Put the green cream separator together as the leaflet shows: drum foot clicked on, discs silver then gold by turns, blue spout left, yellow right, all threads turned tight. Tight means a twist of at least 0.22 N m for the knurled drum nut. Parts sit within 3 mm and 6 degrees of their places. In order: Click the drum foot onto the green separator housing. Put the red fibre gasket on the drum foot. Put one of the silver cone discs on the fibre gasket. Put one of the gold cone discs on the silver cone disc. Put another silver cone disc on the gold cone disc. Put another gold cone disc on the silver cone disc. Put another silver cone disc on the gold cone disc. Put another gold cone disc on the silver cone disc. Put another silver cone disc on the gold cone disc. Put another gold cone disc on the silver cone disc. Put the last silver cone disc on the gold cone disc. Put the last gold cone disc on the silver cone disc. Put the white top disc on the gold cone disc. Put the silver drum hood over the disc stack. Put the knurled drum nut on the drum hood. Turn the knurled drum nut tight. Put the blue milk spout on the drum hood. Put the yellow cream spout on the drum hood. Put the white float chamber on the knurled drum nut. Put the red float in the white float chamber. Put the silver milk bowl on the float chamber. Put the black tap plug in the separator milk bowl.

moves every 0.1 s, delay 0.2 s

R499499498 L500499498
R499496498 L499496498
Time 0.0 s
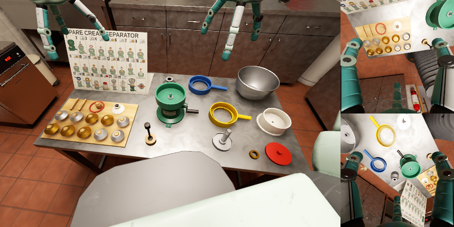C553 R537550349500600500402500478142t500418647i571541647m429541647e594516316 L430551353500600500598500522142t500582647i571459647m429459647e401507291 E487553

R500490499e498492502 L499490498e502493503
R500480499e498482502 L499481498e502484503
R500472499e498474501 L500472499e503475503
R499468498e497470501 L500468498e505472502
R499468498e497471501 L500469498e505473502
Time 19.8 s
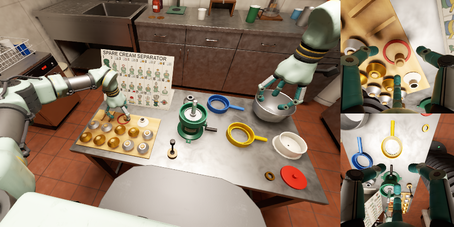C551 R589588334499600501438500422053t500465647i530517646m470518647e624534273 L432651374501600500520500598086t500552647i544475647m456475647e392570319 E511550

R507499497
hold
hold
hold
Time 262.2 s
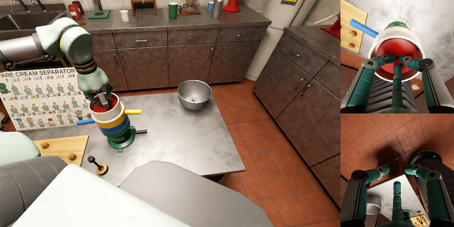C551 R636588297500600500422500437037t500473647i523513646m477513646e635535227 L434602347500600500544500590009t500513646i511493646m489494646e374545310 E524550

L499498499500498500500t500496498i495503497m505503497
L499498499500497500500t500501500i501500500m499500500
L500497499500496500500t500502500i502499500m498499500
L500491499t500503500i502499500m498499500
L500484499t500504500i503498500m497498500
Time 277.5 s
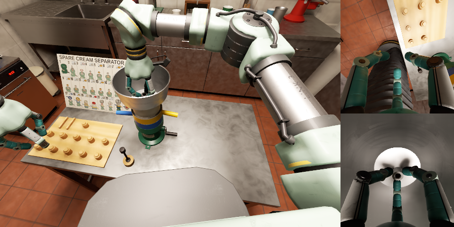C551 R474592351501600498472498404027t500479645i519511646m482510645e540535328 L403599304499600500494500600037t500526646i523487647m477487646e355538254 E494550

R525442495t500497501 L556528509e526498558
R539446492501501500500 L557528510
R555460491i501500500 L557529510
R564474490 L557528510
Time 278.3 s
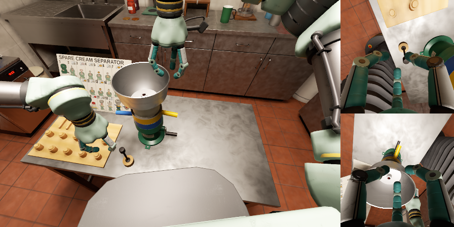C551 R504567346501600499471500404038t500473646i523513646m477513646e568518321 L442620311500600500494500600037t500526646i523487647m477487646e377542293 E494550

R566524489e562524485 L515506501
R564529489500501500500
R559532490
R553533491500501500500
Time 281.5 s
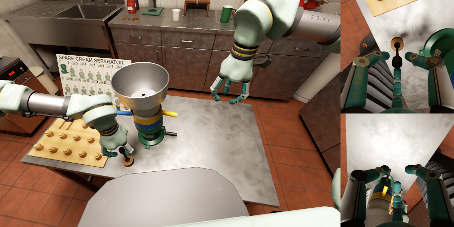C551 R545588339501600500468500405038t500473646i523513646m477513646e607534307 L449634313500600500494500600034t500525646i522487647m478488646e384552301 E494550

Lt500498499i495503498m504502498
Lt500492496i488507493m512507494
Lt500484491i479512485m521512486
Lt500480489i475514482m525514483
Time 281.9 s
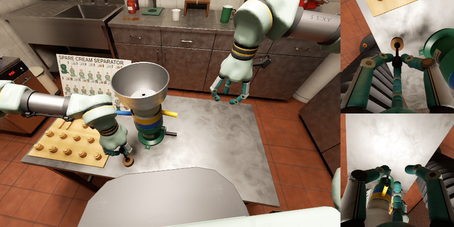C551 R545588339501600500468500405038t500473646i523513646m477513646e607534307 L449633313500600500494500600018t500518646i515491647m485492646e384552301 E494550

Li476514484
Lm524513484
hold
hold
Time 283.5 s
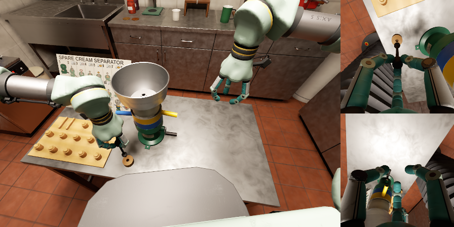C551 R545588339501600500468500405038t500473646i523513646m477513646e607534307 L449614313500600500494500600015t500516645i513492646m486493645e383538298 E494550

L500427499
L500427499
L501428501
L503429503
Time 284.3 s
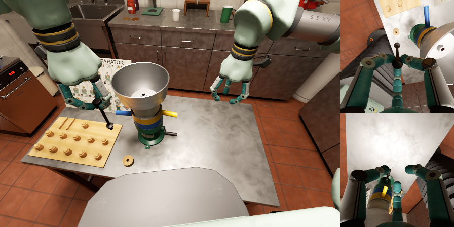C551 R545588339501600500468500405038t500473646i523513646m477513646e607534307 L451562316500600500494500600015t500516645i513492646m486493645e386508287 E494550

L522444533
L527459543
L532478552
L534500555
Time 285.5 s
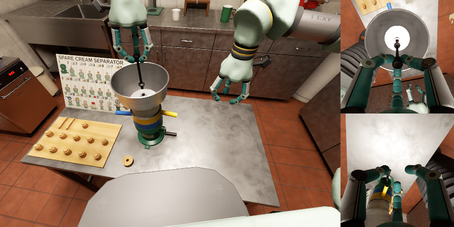C551 R545588339501600500468500405038t500473646i523513646m477513646e607534307 L473559350500600500494500600015t500516645i513492646m486493645e419506304 E494550

hold
hold
hold
hold
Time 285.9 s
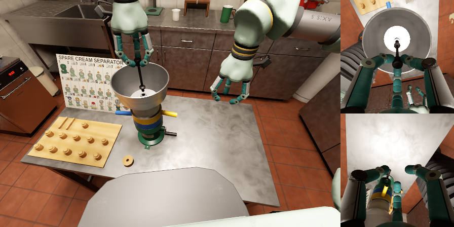C551 R545588339500600500468500405038t500473646i523513646m477513646e607534307 L473560350500600500494500600015t500516645i513493646m486493645e418507305 E494550

hold
L497499498
hold
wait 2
L499503498
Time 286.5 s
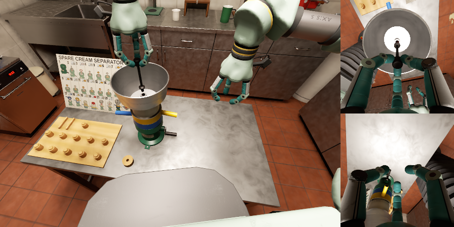C551 R545588339501600500468500405038t500473646i523513646m477513646e607534307 L472560350500600500494500600015t500516645i513493646m486493645e418507305 E494550

L500506499
L500512499
L499514499m524514484
L499514498
L499512498
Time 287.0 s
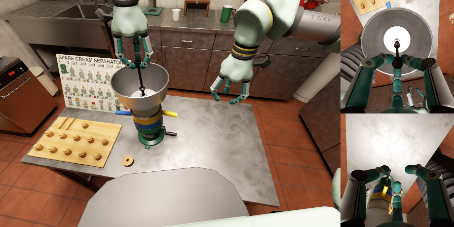C551 R545588339501600500468500405038t500473646i523513646m477513646e607534307 L472563350500600500494500600015t500516645i513493646m486493645e417509306 E494550

L499509498
L499507498
L499504499
hold
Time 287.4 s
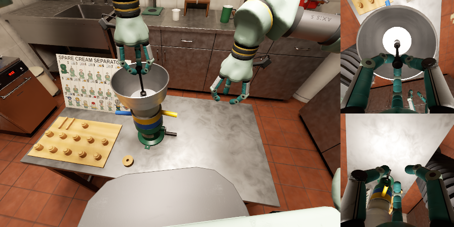C551 R545588339501600500468500405038t500473646i523513646m477513646e607534307 L472568350500600500494500600015t500516645i513493646m486493645e416511307 E494550

hold
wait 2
L499499498500499500500t500485493i483510490m518511489
L499499498500498500500t500495498i494504497m507504497
L499499498500497500500t500501500i501500500m499500500
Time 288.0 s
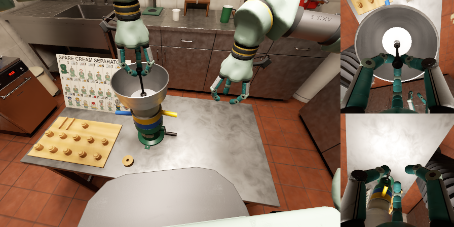C551 R545588339501600500468500405038t500473646i523513646m477513646e607534307 L472569350500600500494500600015t500516645i513493646m486493645e416512307 E494550

L499498499500496500500t500502500i502499500m498499500
L498490498t500503500i502499500m497499500
L496481497t500504500i503498500m497498500
L486476490t500513500i511493500m489493500
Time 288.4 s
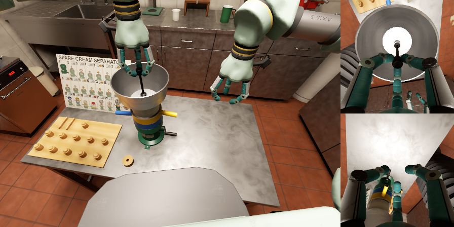C551 R545588339501600500468500405038t500473646i523513646m477513646e607534307 L472568350500600500489500599021t500519646i516492646m484491646e417511307 E494550

L474478482t500520501i518489501m483489501
L458487472500501500500t500525501i523486501m478487501
L448496466t500527500i524486500m476486500
L442505463500501500500i518490500m482489500
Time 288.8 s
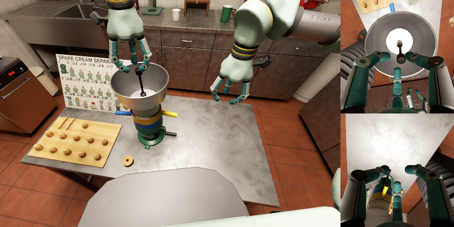C551 R545588339500600500468500405038t500473646i523513646m477513646e607534307 L466561346500600500489500599051t500535646i528484647m471484647e409507301 E494550

L441509462500501500500i511494499
L442513462t500503500
L443514462499501500500
L444516462
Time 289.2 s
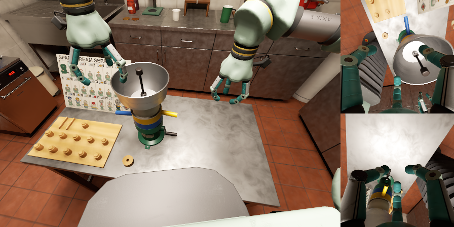C551 R545587339501600500468500405038t500473646i523513646m477513646e607534307 L446563334500600501491499600098t500558646i549472647m451471647e388510289 E494550

L444516462500502500500
L444517462
L444517463
L446517464499501501500
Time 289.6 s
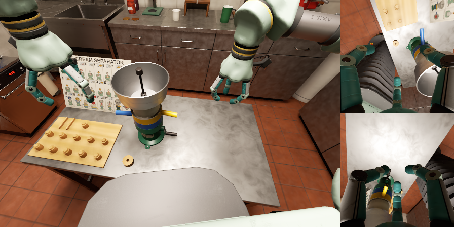C551 R545588339501600500468500405038t500473646i523513646m477513646e607534307 L426569321501600501492499600100t500558646i550471646m450471647e370517273 E494550

L451516467
L461513473
L473509481
L485504489
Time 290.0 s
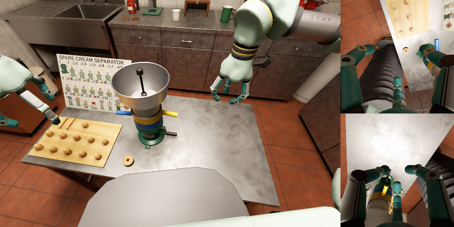C551 R545587339501600500468500405038t500473646i523513646m477513646e607534308 L407576309500600500494500600100t500558646i550471646m450471647e358527256 E494550

hold
hold
hold
hold
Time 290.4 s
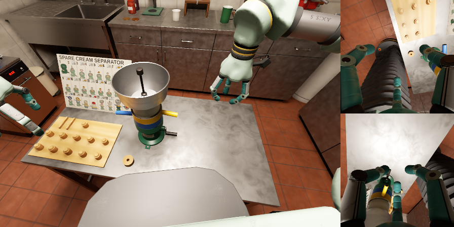C551 R545588340501600500468500405038t500473646i523513646m477513646e607534308 L401578306500600500494500600100t500558646i550471646m450471647e356529252 E494550

hold
hold
L502498499
L503498499
hold
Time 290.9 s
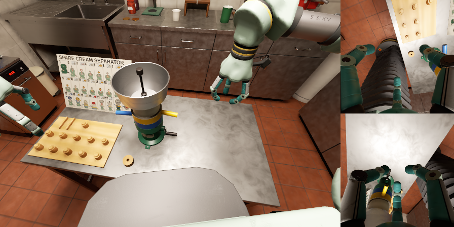C551 R545587339501600500468500405038t500473646i523513646m477513646e607534308 L401578306500600500494500600100t500558646i550471646m450471647e357529252 E494550

hold
hold
hold
hold
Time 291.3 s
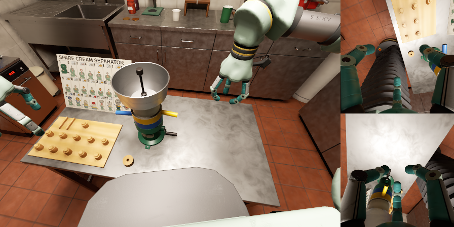C551 R545588339501600500468500405038t500473646i523513646m477513646e607534308 L401578306500600500494500600100t500558646i550471646m450471647e357529253 E494550

hold
hold
hold
hold
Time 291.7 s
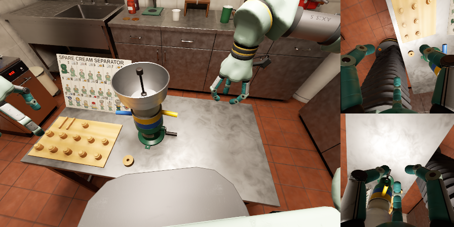C551 R545588339501600500468500405038t500473646i523513646m477513646e607534308 L401578306500600500494500600100t500558646i550471646m450471647e357529253 E494550

hold
hold
hold
hold
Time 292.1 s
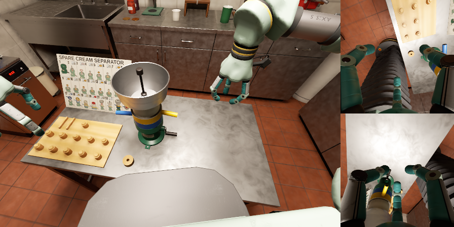C551 R545588339501600500468500405038t500473646i523513646m477513646e607534308 L401578306500600500494500600100t500558646i550471646m450471647e357529253 E494550

done
